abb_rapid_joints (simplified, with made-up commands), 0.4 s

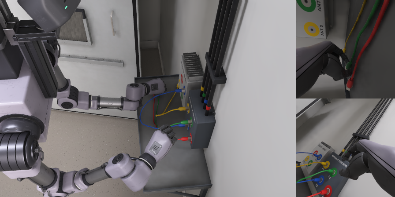R joints -2 -6 130 60 -59 -50, 491 -59 275, 58 60 -56, 34 44 83, 13, tips 15 27 125, 22 67 126, 5 43 74, -11 40 66, -27 38 59. L joints -2 3 81 -58 -35 18, 510 391 17, 20 71 -67, -98 11 -17, 9, tips 15 -30 124, 22 -64 125, 5 -43 74, -11 -40 66, -27 -37 60. Torso joints 557. Base. Camera 379 -616 1211, 4 62 -79, 100 -8 -1
T_ROB_R: MoveAbsJ [-1.9,-6.0,130.1,60.2,-59.4,-49.9], v10, fine, tool0;
T_ROB_R: g_MoveTo 13.0;
T_ROB_R: Set_thumb [14.6,26.8,124.6];
T_ROB_R: Set_index [22.2,66.6,125.8];
T_ROB_R: Set_middle [5.0,43.1,74.4];
T_ROB_R: Set_ring [-11.3,40.5,66.3];
T_ROB_R: Set_little [-27.1,37.8,59.2];
T_ROB_L: MoveAbsJ [-1.6,2.7,80.7,-57.5,-34.9,17.8], v10, fine, tool0;
T_ROB_L: g_MoveTo 9.0;
T_ROB_L: Set_thumb [15.0,-29.5,124.4];
T_ROB_L: Set_index [21.9,-63.7,125.5];
T_ROB_L: Set_middle [5.0,-43.4,74.3];
T_ROB_L: Set_ring [-11.3,-40.0,66.0];
T_ROB_L: Set_little [-27.0,-37.4,59.7];
Set_torso [557.3];
Set_base [0.0,0.0,0.0];

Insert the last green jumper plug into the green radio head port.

T_ROB_R: MoveAbsJ [-2.0,-6.0,130.2,60.2,-59.4,-49.9], v10, fine, tool0;
T_ROB_R: g_MoveTo 13.5;
T_ROB_R: Set_thumb [14.5,26.9,124.6];
T_ROB_R: Set_index [22.5,66.0,125.9];
T_ROB_R: Set_middle [5.0,43.1,73.7];
T_ROB_R: Set_ring [-11.4,40.4,66.4];
T_ROB_R: Set_little [-27.3,37.7,59.3];
T_ROB_L: MoveAbsJ [-1.6,2.7,80.0,-58.2,-34.5,18.8], v10, fine, tool0;
T_ROB_L: g_MoveTo 0.3;
T_ROB_L: Set_thumb [15.2,-34.9,124.4];
T_ROB_L: Set_index [21.9,-57.9,125.5];
T_ROB_L: Set_middle [5.0,-43.4,74.4];
T_ROB_L: Set_ring [-11.5,-40.5,65.8];
T_ROB_L: Set_little [-27.2,-37.3,59.7];
